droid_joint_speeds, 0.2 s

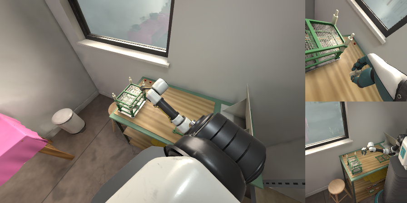R joints 1 27 114 2 -86 44, 426 -398 175, 1 0 -100, 79 -61 0, 11, tips 15 33 124, 24 59 125, 7 60 125, -10 43 56, -22 42 51. Torso joints 458. Base. Head -40 52. Camera 48 -54 754, 48 -40 -78, -64 -77 0

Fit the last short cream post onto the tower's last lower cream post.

[0.23, -0.55, 0.22, -0.09, -0.18, -0.93, 1.00, 0.000, 0.000, 0.000, 0.000, 0.000, 0.000, 0.000, 0.000, 0.000, 0.000, 0.000, 0.000, 0.000, 0.000, 0.000, 0.000, 0.000, 0.000, 0.00, 0.00, 0.00]
